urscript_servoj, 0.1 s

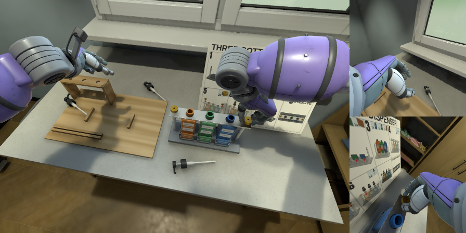R joints 107 37 -104 106 70 -111 163, 448 -215 155, 0 -1 -100, -6 -100 1, 18, tips 15 28 124, 24 60 126, 6 60 125, -10 43 56. L joints 68 64 -52 119 29 -67 114, 563 246 243, 44 -44 -78, -71 -71 0, 34, tips 15 -22 125, 24 -71 125, 7 -71 125, -10 -40 66. Torso joints 457. Base. Head 3 54. Camera 148 4 573, 58 3 -81, 5 -100 0
servoj([1.8741, 0.6524, -1.8145, 1.8521, 1.2260, -1.9322, 2.8519]) # right
rq_move(208) # right
set_thumb([0.015, 0.028, 0.124]) # right
set_index([0.024, 0.060, 0.126]) # right
set_middle([0.006, 0.060, 0.125]) # right
set_ring([-0.010, 0.043, 0.056]) # right
servoj([1.1939, 1.1090, -0.9036, 2.0818, 0.5095, -1.1685, 1.9849]) # left
rq_move(165) # left
set_thumb([0.015, -0.022, 0.125]) # left
set_index([0.024, -0.071, 0.125]) # left
set_middle([0.007, -0.071, 0.125]) # left
set_ring([-0.010, -0.040, 0.066]) # left
set_torso([0.457])
set_base([0.000, 0.000, 0.0000])
set_head([0.0507, 0.9479])

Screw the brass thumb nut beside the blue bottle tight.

servoj([1.8721, 0.6483, -1.8097, 1.8462, 1.2380, -1.9370, 2.8601]) # right
rq_move(247) # right
set_thumb([0.017, 0.040, 0.121]) # right
set_index([0.022, 0.050, 0.122]) # right
set_middle([0.006, 0.055, 0.123]) # right
servoj([1.1932, 1.1111, -0.9028, 2.0828, 0.5109, -1.1664, 1.9852]) # left
rq_move(164) # left
set_ring([-0.010, -0.040, 0.065]) # left
set_head([0.0491, 0.9461])
